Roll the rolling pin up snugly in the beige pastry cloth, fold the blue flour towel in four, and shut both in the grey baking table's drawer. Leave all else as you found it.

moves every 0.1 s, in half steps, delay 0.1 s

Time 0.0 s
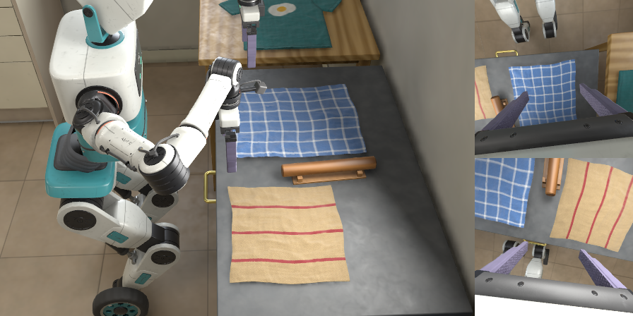C546 R493760504500600500509500400128e461704436 L508743593500600500491500600128e460688650

hold
R500494500 L500494500
R500480500e500482500 L500480500e500482500
R500464500e500464500 L500464500e500464500
R500460500e500458500 L500458500e500458500
R500466500e500462500 L500466500e500462500
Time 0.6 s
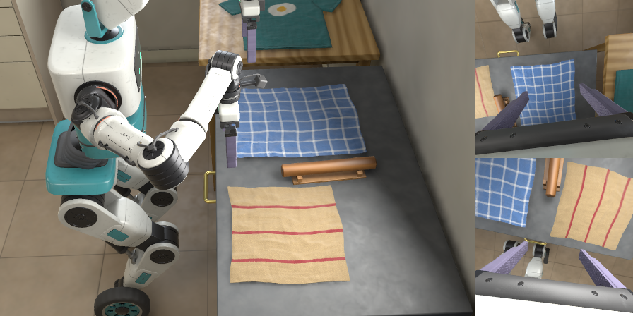C546 R493756504500600500509500400128e461700436 L508739593500600500491500600128e460684650

R500478500e500474500 L500478500e500474502
hold
hold
hold
hold
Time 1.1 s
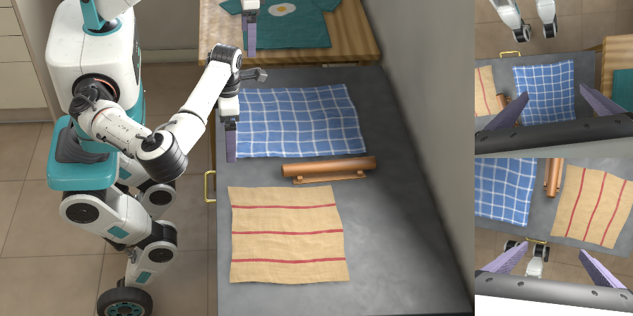C546 R493751504500600500509500400128e461694436 L508734594500600500491500600128e460678650

R500498500
B502500493
B505500481
L502500498 B508500466
B511499453
R500500498 B513499442
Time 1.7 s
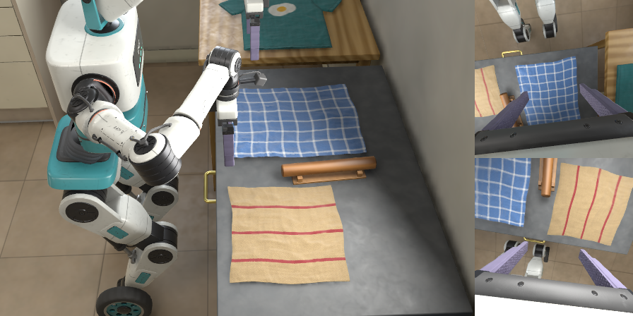C546 R492751500500600500506500400128e457694433 L511733589500600500494500600128e467678647

L502502498 B515499435
B516499430
L500500498 B517499428
R498500498 B516499430
B515499436
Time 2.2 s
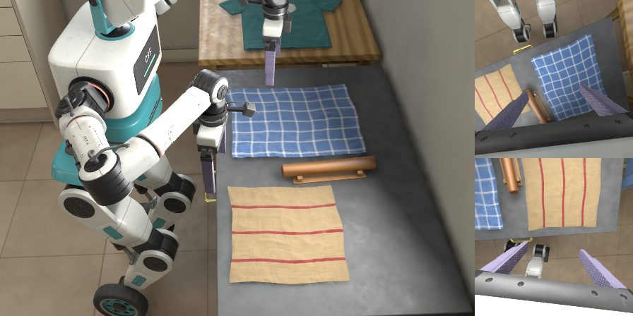C546 R485751478500600500482500402128e433694421 L524734560500600500518500598128e497678625

B513499444
R500500502 B511500454
R502500502 L500500502 B508500466
B504500480
B502500496
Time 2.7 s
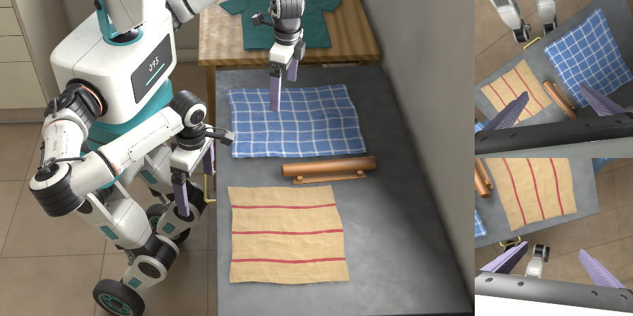C546 R473751459500600500460500408128e413694416 L530734530500600500540500592128e516678603

R500500502 L501498504 B503500513
B507500528
L502502502 B512500542
R502500500 B515501554
R502500502 L500502502 B517501563
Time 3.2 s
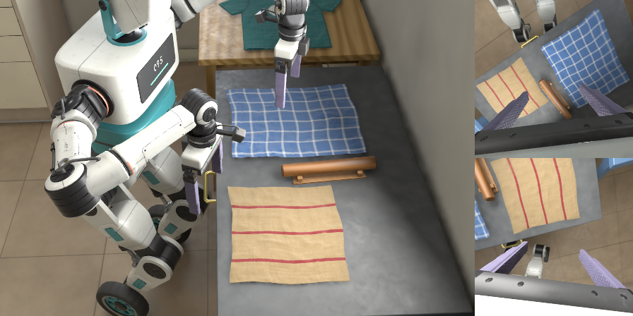C546 R482751462500600500466500406128e425694415 L534733537500600500534500594128e515678609

L501500504 B519501568
B519501568
R502500500 B518501565
B516501558
B513501547
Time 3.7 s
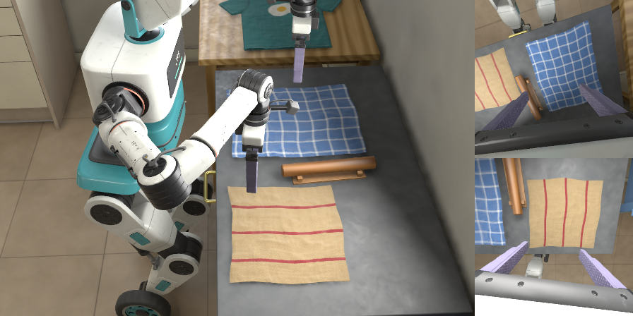C546 R509751478500600500488500401128e468694420 L543734563500600500512500599128e506678630

R498500498 B509501533
B504500517
L499498496
hold
R500500498 L500500498
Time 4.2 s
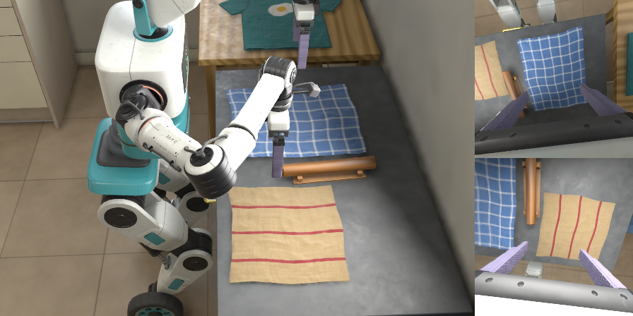C546 R522751490500600500501500400128e486694425 L544734578500600500499500600128e501678638

hold
hold
hold
R522514515502498498460
R548528533505498495460
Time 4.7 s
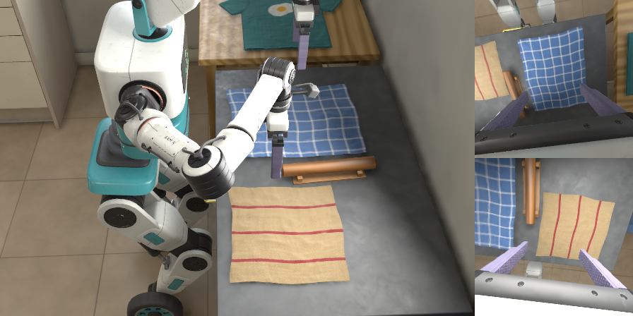C546 R523751490500600500501500400128e485694425 L544734578500600500499500600128e501678638

R570542550507496491460
R586550560508494489500
R593556565510494486460
R595558566510494486461e547520545
R595556566510494486500e546522550
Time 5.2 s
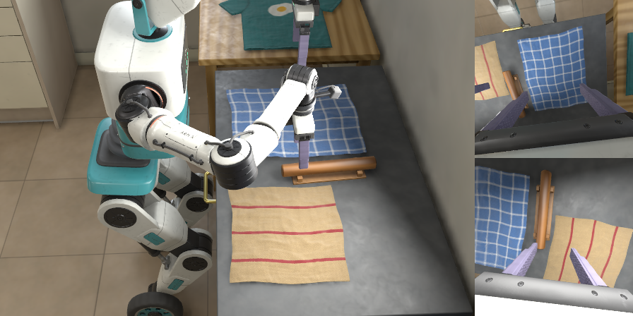C546 R544764505508599508506507400072e497699435 L544734578500600500499500600128e501678638

R591552563510494486500e542524550
R572544550508496489500e533526542
R552530535507496491500e520520527
R529514520505498493500
hold
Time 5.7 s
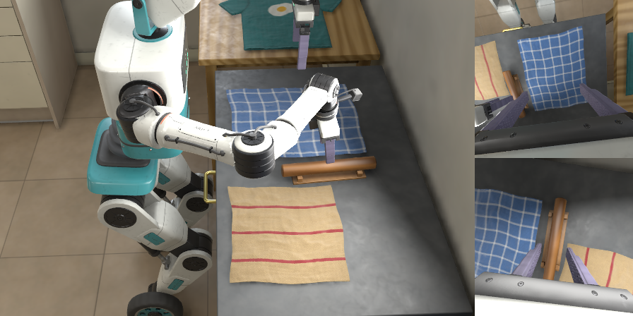C546 R563776518516598515512513402061e508705447 L544733578500600500499500600128e501678638

hold
hold
R502522500500500500496
R502544502
R502554502
